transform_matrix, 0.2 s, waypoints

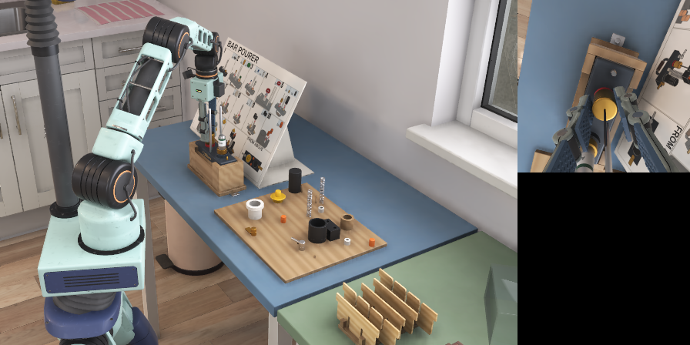R 288 542 130, 0 1 -100, 55 83 1, 29. Base. Camera 188 -1323 1001, 12 87 -48, 99 -13 1
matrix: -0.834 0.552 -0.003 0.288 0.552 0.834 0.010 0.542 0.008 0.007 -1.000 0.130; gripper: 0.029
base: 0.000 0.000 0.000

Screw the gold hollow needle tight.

matrix: -0.493 0.870 -0.003 0.289 0.870 0.493 0.008 0.544 0.009 0.002 -1.000 0.130; gripper: 0.020
